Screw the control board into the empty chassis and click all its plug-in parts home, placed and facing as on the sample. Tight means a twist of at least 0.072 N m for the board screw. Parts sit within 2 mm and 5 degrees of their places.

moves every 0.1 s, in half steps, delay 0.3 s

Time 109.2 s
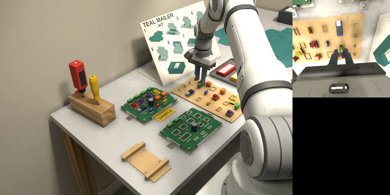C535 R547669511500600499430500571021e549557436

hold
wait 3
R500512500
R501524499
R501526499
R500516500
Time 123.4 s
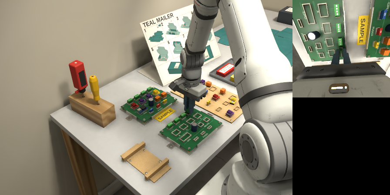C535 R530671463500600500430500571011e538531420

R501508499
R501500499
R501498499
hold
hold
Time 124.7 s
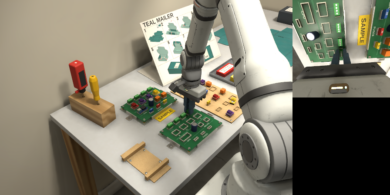C535 R530672463500600499430500571011e538532420

R500500500500500500507
hold
hold
hold
hold
R501488499
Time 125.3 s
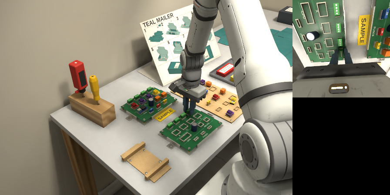C535 R530672463500600499430500571018e538532420

R501474499
R506460503
R514458512500500500507
R531468528
R551484543
R571494559
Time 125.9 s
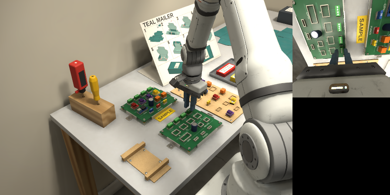C535 R531664464500600499430500571018e539527417

R588500571
R591502574
R582504568
R563514553
R544526536
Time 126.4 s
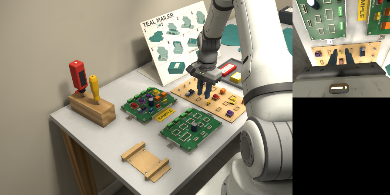C535 R550663480499600499430500571025e551532422

R523530519
R510526507
hold
R500504500
hold
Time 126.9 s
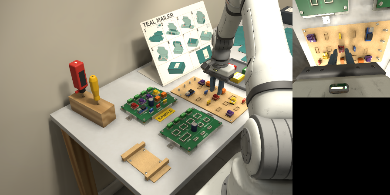C535 R560669489499600499430500571025e557541428

hold
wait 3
R501512499
R501522499
R500524500
R500518500
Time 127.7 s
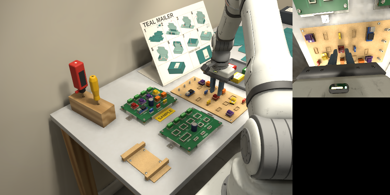C535 R561671489500600499430500571025e557542428

hold
hold
R500500500500500500475
R500500500
hold
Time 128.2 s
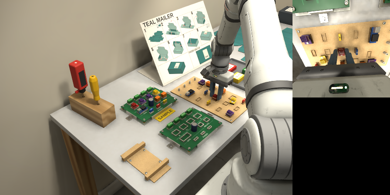C535 R561674489500600499430500571025e557544430

hold
hold
hold
hold
hold
R500490500
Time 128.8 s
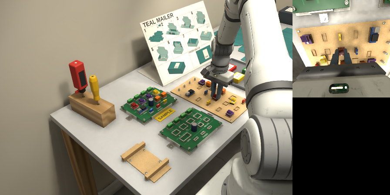C535 R561673489500600499430500571015e557544430

R499476499
R493456493
R484442482
R466446463
R450464443
R432482421
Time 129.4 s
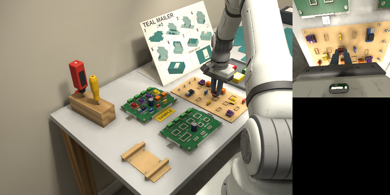C535 R559665487500600500430500571015e556538426

R419494406
R412498399
R410500398
R412500396
R413500398
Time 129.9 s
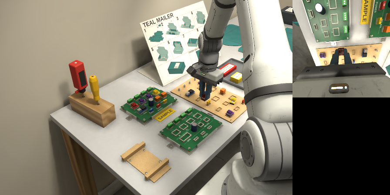C535 R540660466500600500430500571015e545524415

R420500408
R432506424
R451522444
R470534465
R487536483
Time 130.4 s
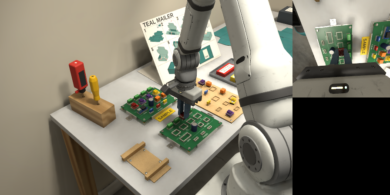C535 R519661441500600500430501571015e531518405

R495528494
R500516500
hold
hold
hold
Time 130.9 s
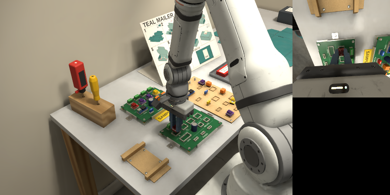C535 R515668436500600499430501571015e526522408

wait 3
R499504501
R497510503
R499514501
R500514500
R499518501
R499522501
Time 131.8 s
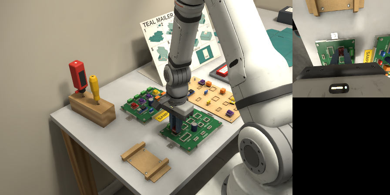C535 R515670436500600499430501571015e525523409

R499524501
R500524500
hold
R500522500
R500510500
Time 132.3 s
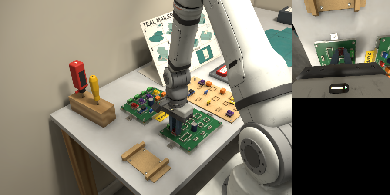C535 R515671436500600499430501571015e525525411

R500498500
R500496500
hold
hold
R500500500
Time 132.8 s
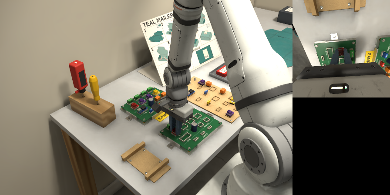C535 R515671436500600499430501571015e525524410

hold
hold
hold
R500500500500500500510
R500500500500500500507
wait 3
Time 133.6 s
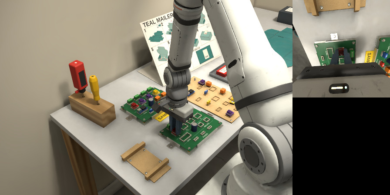C535 R515671436500600499430501571015e525524410

hold
R500486500
R501472501
R508460503
R519458509500500500503
R544472521
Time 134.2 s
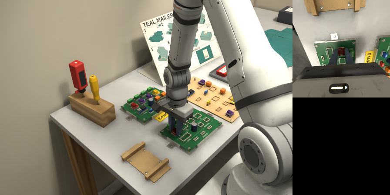C535 R515668436500600499430501571022e526522408

R569488534
R595496546
R613498554
R624500557
R625502558
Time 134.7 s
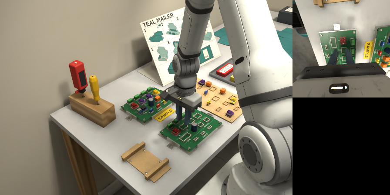C535 R529662443500600499430500571025e537519408

R618500557
R607502551
R585514541
R560526529
R532530517
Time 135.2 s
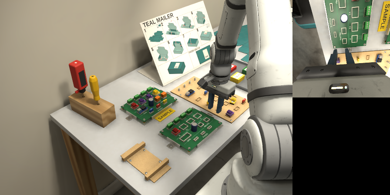C535 R558662457499600499430500571025e557523414

R514526506
R503516500
hold
hold
hold
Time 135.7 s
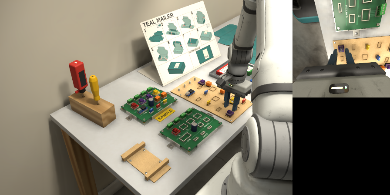C535 R569668462499600499430500571025e563529419

hold
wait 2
R501512501
R500522503
R500524503
R500518500
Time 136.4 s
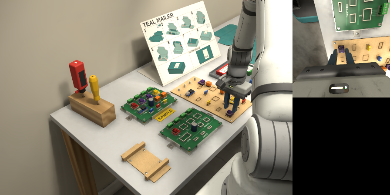C535 R569670462500600499430500571025e563529419

hold
hold
R500500500500500500475
hold
hold
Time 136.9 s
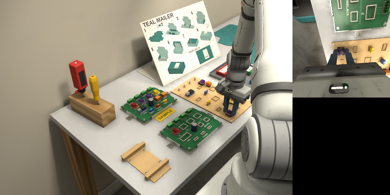C535 R569673462500600499430500571025e563532421

hold
hold
hold
hold
hold
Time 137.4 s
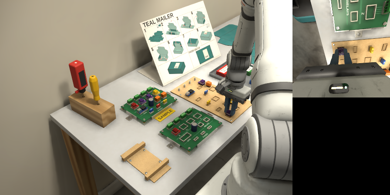C535 R569673462500600499430500571015e563532421

R500490500
R499478499
R493458495
R482444492
R460448483
R436462475
R412480467
R393492458500500500500
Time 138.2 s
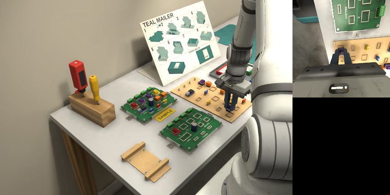C535 R566664461500600499430500571015e560524415

R383498453
R383500453
R395502458
R414508466
R440524477
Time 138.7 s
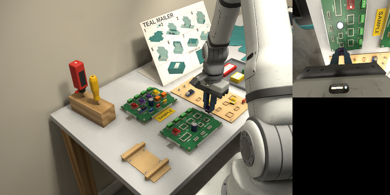C535 R537660449501600500430501571015e542519409

R464536484
R483536494
R494526497
R500514500
hold
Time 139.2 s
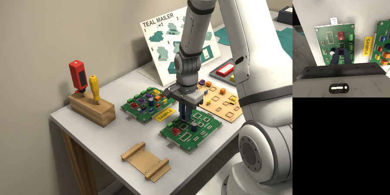C535 R522667443500600499430501571015e532522410

hold
R500498500
hold
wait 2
R500504500
R500510500
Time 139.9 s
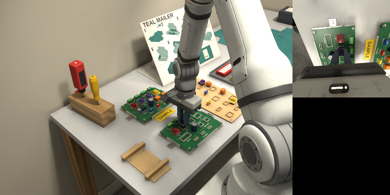C535 R522668443500600499430501571015e531523412

R500514500
R500516500
R500518500
R500522500
R500526500
R500524500
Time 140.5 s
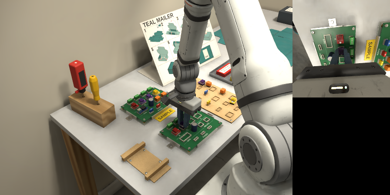C535 R522670443500600500430500571015e531525413

R500526500
R500524500
R500512500
R500500500
R500496500
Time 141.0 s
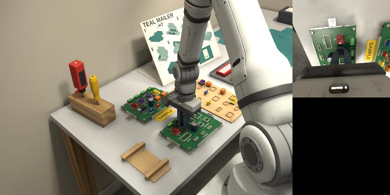C535 R522671444500600500430500571015e531526414

hold
hold
R500500500
hold
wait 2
R500500500500500500510
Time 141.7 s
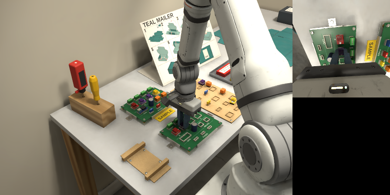C535 R522671444500600499430501571015e531526414

R500500500500500500507
hold
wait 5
R501488499
R501474501
R503462506500496500500
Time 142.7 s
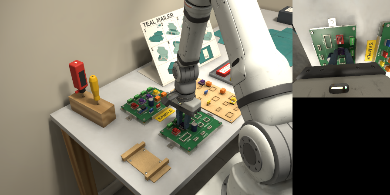C535 R522671444500600499430501571022e531526414

R506460516500490500503
R514470536500480500500
R522484559500468500500
R532496585500452500500
R540500602501438499500
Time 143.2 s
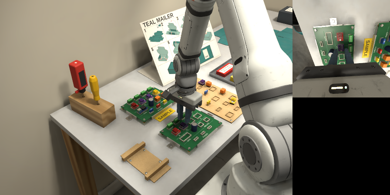C535 R523664446500600499426501567025e534521409

R545500614501430499500
R547500618500426500500
R548500619500426500500
R548500619501424499500
R547500618501424499500
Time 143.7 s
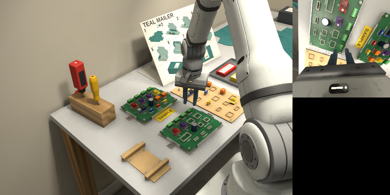C535 R533662471500600500402500521025e542530420

R545500616501426499500
R544500609500434500500
R537504596500442500500
R528516575501456499500
R518528552501470499500
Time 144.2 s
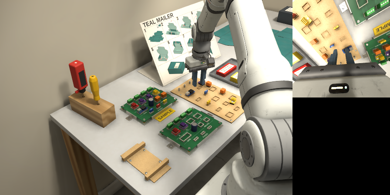C535 R545662503500600499411499454025e549548432

R510528529503484500500
R505524512503494500500
hold
R499504499500500500500
hold
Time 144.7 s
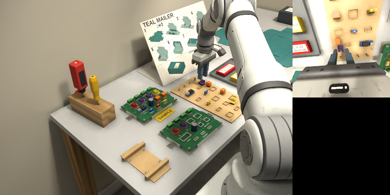C535 R551668518500600499429499430025e551563438

R500500500
hold
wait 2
R500512500
R500522500
R501524499
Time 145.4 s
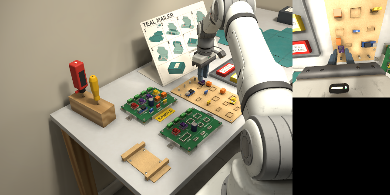C535 R551669518500600499429499430025e551564438

R500516500
R500510500
R500504500
hold
R501498499500500500475
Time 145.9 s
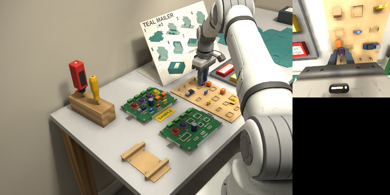C535 R551674518500600499429499430025e551567439

hold
hold
hold
hold
hold
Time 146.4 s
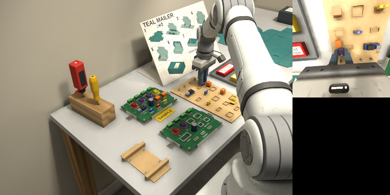C535 R551674518500600499429499430015e552567439

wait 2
R500488500
R499474499
R496454490500506500500
R492442477500516500500
R485448454500532500500
R476464427500548500500
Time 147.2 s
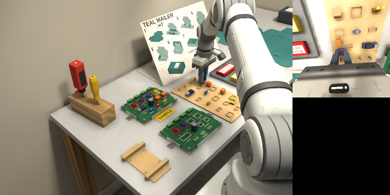C535 R551667517500600500427500432015e551562438

R467482400500566500500
R461492381500580500500
R460498371499586501500
R458500370499586501500
R458500370499588501500
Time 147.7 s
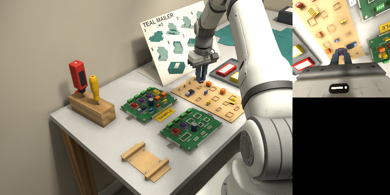C535 R544660496500600500403500475015e547540427

R457500371499586501500
R462502383499578501500
R468506401499568501500
R477520428499550501500
R485534454499532501500
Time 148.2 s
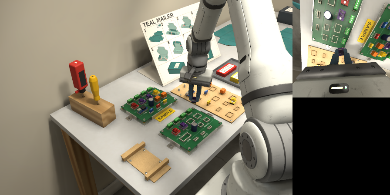C535 R532661459500600500417500555015e540523414

R492536477
R499530493500504500500
R500516500
hold
R500500500
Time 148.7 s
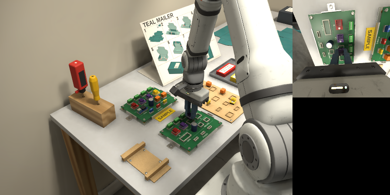C535 R530668450500600500430500571015e537524414

hold
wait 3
R500504500
R500510500
R500514500
R500516500
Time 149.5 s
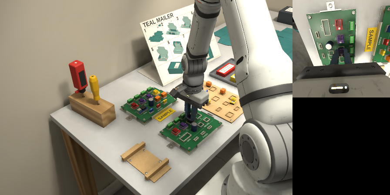C535 R530669451500600500429500571015e537525415

R500518500
R500524500
R500528500
R500530500
hold
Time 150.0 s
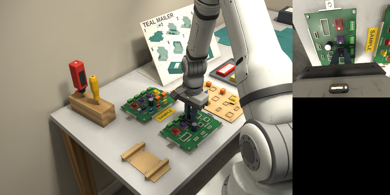C535 R530671451500600500429500571015e536527416

R501522499
R501510499
R501498499
R501496499
hold
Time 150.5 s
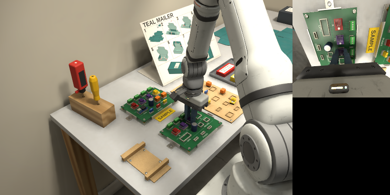C535 R530672451500600500429500571015e537527417

hold
R500500500
hold
hold
hold
R501500499500500500510
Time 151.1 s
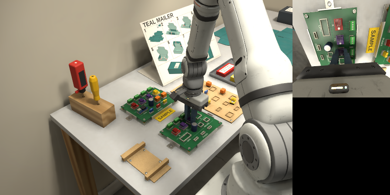C535 R530672451500600500429500571015e536527417

R501500499500500500507
hold
R500500500
hold
hold
hold
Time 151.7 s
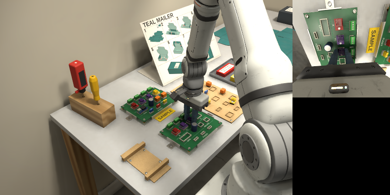C535 R530672451500600500429500571022e537527416

hold
R500486500
R501472501
R507460505
R518458511500500500503
R537470525500498500500
R559486540499496499500
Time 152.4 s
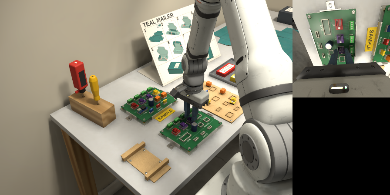C535 R531665451500600500429500571022e538524413

R584496556499492499500
R601498565500490500500
R611500569500490500500
R611500572500490500500
R605502569500490500500
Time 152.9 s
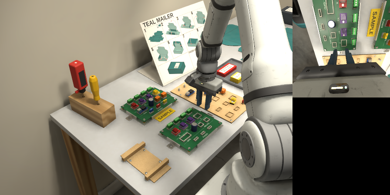C535 R551662464500600499425500566025e549524415

R595504562501492499500
R575514548501494499500
R553526533
R528530518
R510526507
